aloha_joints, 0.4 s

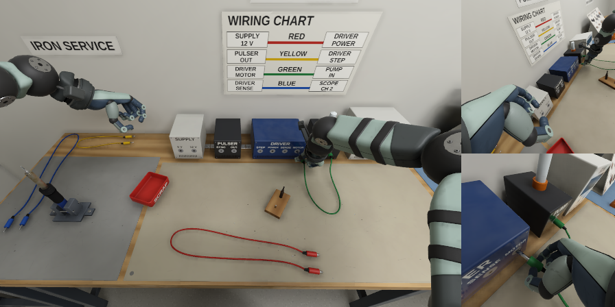R joints 115 28 44 82 54 0 52, 627 -255 31, 34 42 -84, 23 -90 -36, 4, tips 16 27 90, 15 49 91, 5 38 53, -9 36 46. L joints 155 37 12 88 -3 -49 -26, 540 236 258, -19 -40 -90, -90 43 -1, 12, tips 14 -22 91, 14 -56 92, 6 -37 63, -8 -34 56. Torso joints 636. Base. Head 0 45. Camera 136 1 569, 70 0 -71, 0 -100 0
[2.698, 0.647, 0.215, 1.532, -0.046, -0.852, -0.460, 0.15, 0.014, -0.022, 0.091, 0.014, -0.056, 0.092, 0.006, -0.037, 0.063, -0.008, -0.034, 0.056, 2.014, 0.484, 0.763, 1.431, 0.945, 0.006, 0.906, 0.05, 0.016, 0.027, 0.090, 0.015, 0.049, 0.091, 0.005, 0.038, 0.053, -0.009, 0.036, 0.046, 0.636, 0.000, 0.000, 0.000, 0.000, 0.787]

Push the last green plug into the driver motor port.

[2.698, 0.646, 0.215, 1.531, -0.046, -0.852, -0.460, 0.15, 0.014, -0.022, 0.091, 0.015, -0.056, 0.091, 0.006, -0.037, 0.063, -0.008, -0.034, 0.056, 1.984, 0.371, 0.788, 1.292, 1.079, -0.110, 1.035, 0.00, 0.018, 0.042, 0.083, 0.018, 0.036, 0.083, 0.005, 0.038, 0.053, -0.009, 0.036, 0.047, 0.636, 0.000, 0.000, 0.000, 0.001, 0.787]
